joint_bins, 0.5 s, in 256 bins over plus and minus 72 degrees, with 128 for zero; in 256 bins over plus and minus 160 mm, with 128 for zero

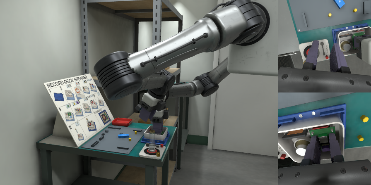R joints 44 8 -78 89 45 -92 56, 407 52 36, -1 0 -100, 34 -94 0, 21. L joints 55 51 -91 134 30 -84 87, 382 187 136, 42 0 -91, 0 -100 0, 27. Torso joints 432. Base. Camera -149 964 410, 58 -79 -18, -81 -59 1

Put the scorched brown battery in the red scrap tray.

129 128 129 130 129 126 129 28 128 128 128 128 128 128 128 72 128 128 128 128
